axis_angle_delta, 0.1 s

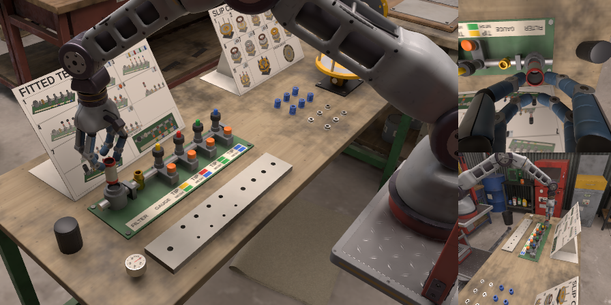R 871 281 944, -1 0 -100, 1 100 0, 24, tips 18 -19 147, 18 21 147, -18 11 144, -18 -11 144. Base. Camera 162 734 1576, 48 -63 -61, -78 -63 3

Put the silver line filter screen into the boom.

position: -0.1 0.1 -0.1; rotation: 0.08 -0.99 0.09 0.1; gripper: 0.9; thumb: 0.0 0.2 -0.1; index: 0.0 -0.3 0.0; middle: 0.0 0.5 0.2; ring: 0.0 -0.4 0.1
base: 0.0 0.0 0.0
